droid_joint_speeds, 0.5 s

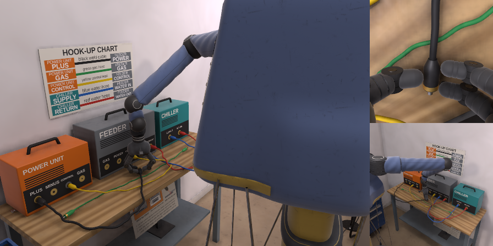R joints 85 50 -123 106 -57 -20 109, 652 -375 19, 7 -10 -99, 82 57 0, 20, tips 0 -22 159, 15 21 159, -15 21 160. Torso joints 870. Base. Camera -77 784 719, 36 -88 -31, -93 -38 -1

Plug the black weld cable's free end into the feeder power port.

[-0.04, -0.02, 0.00, -0.04, 0.03, -0.01, -0.02, 0.86, 0.000, 0.000, 0.000, 0.000, 0.000, 0.000, 0.000, 0.000, 0.000, 0.000, 0.000, 0.000, 0.000]
